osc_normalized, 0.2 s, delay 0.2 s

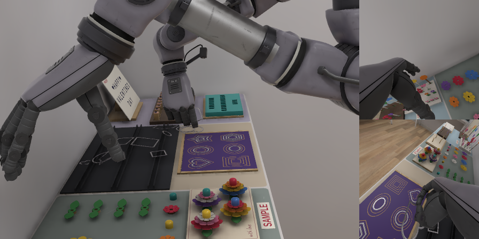R 157 -391 88, -21 -30 -93, 12 94 -33, 0, tips 15 40 109, 21 52 110, 5 45 64, -12 42 57, -28 40 53. L 394 281 283, 0 0 -100, -100 0 0, 96, tips 15 12 123, 26 -105 124, 5 -106 125, -16 -106 122, -40 -102 103. Base. Camera 315 870 500, -9 -95 -30, -99 12 -7

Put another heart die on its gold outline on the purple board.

[-0.035, 0.158, -0.115, 0.236, -0.201, 0.311, 0.99, 0.000, 0.000, 0.000, 0.000, 0.000, 0.000, 0.000, 0.000, 0.000, 0.000, 0.000, 0.000, 0.000, 0.000, 0.000, 0.000, 0.000, 0.000, 0.000, 0.000, 0.000, -1.00, 0.000, 0.000, 0.000, 0.000, 0.000, 0.000, 0.000, 0.000, 0.000, 0.000, 0.000, 0.000, 0.000, 0.000, 0.000, 0.000, 0.000, 0.000]
